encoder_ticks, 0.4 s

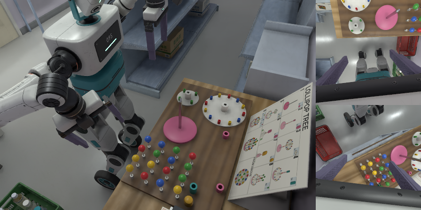R joints 39 100 -11 111 -56 103 -117, 314 -393 249, 7 30 -95, 61 74 28, 128. L joints 132 9 -93 81 131 -100 74, 373 -7 333, 0 0 -100, 0 -100 0, 128. Torso joints 356. Base. Camera 660 -730 823, -27 63 -73, 94 34 -6
2486,3186,1926,3307,1411,3216,721,128,3553,2154,990,2972,3538,913,2895,128,356,0,0,2048

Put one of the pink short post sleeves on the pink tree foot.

2671,3090,1764,3322,1405,3236,864,128,3553,2154,990,2972,3538,912,2895,128,356,0,0,2048
